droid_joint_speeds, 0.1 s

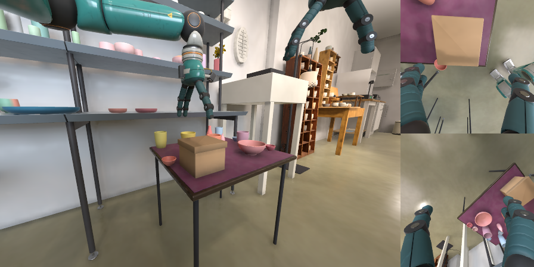R joints 158 70 -84 89 115 -106 -34, 562 -180 342, 0 0 -100, 0 100 0, 126, tips 0 -75 146, 12 74 147, -12 74 147. L joints 143 66 -87 99 -74 89 -72, 572 134 192, 0 -1 -100, -71 -71 1, 126, tips 0 85 140, 12 -83 142, -12 -83 142. Torso joints 134. Camera 178 21 209, 96 22 -18, 23 -97 0

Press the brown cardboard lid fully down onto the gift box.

[0.00, 0.00, 0.00, 0.00, 0.00, 0.00, 0.00, 0.00, 0.000, 0.000, 0.000, 0.000, 0.000, 0.000, 0.000, 0.000, 0.000, 0.01, 0.00, 0.00, 0.01, 0.02, 0.08, 0.00, 0.00, 0.000, 0.000, 0.000, 0.000, 0.000, 0.000, 0.000, 0.000, 0.000, 0.000]
